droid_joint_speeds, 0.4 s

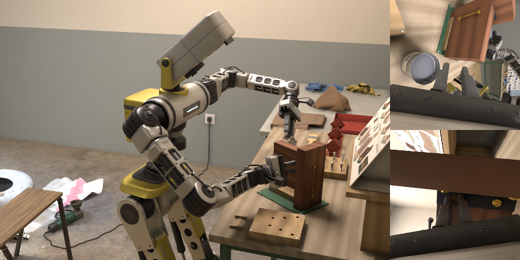R joints 51 11 -91 93 -55 -37 -1, 454 181 967, 65 75 9, 28 -13 -95, 12. L joints 98 102 -104 97 138 -78 -24, 336 405 1007, 21 -74 -64, -29 -67 68, 24. Torso joints 426. Base. Camera 880 -1400 1667, -45 83 -33, 88 47 0

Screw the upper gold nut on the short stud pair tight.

[-0.03, 0.00, 0.14, 0.11, 0.57, 0.03, 0.19, 0.93, 0.00, 0.00, -0.01, -0.01, 0.00, 0.01, -0.01, 0.78, 0.003, 0.000, 0.000, 0.000]
